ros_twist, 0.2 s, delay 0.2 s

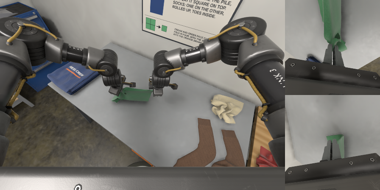R 574 -78 987, 41 0 -91, -91 -3 -41, 2. L 574 132 992, 41 1 -91, -85 36 -38, 5. Base. Head 0 54. Camera 123 0 1563, 58 0 -81, 0 -100 0

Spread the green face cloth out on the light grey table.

right_twist: {linear: {x: -0.112, y: 0.001, z: -0.100}, angular: {x: 0.00, y: 0.00, z: 0.00}}
right_gripper: {position: 0.000}
left_twist: {linear: {x: -0.113, y: -0.001, z: -0.097}, angular: {x: 0.00, y: -0.02, z: 0.00}}
left_gripper: {position: 0.000}
cmd_vel: {linear: {x: 0.000, y: 0.000}, angular: {z: 0.00}}
head: {pan: 0.00, tilt: 0.00}
